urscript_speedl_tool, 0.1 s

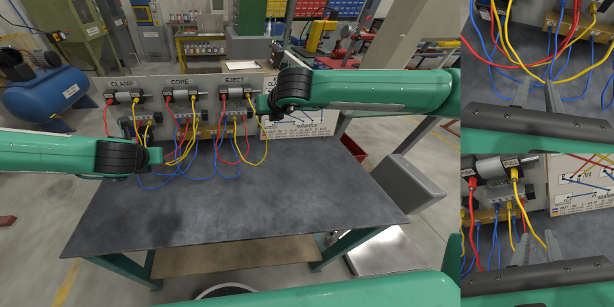R 123 298 505, -7 71 71, 99 0 10, 26. L -250 396 391, -6 71 70, 100 -1 9, 26. Base. Head -6 44. Camera 1365, 0 70 72, 100 0 0

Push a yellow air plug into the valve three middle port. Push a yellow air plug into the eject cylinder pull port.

speedl(in_tool([-0.182, 0.090, 0.007, 0.00, 0.00, 0.00]), a=5) # right
rq_move(196) # right
speedl(in_tool([-0.027, -0.227, 0.004, 0.02, 0.03, 0.03]), a=5) # left
rq_move(196) # left
set_base([0.000, 0.000, 0.00])
set_head([0.00, 0.00])
